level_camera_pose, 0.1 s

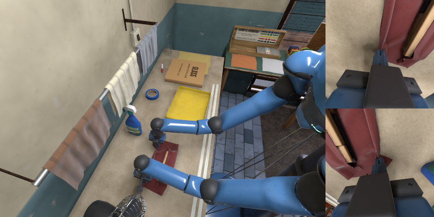R -42 981 556, -2 100 1, -96 -2 29, 2. L -108 981 337, -2 100 0, 96 2 -29, 2. Base. Camera 1845, -1 75 66, 100 1 0
R489745389498600501404498529002 L473745334498600500596502471002 B500500500

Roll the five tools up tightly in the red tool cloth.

R488746388499600500404499529005 L472746333499600500596500471004
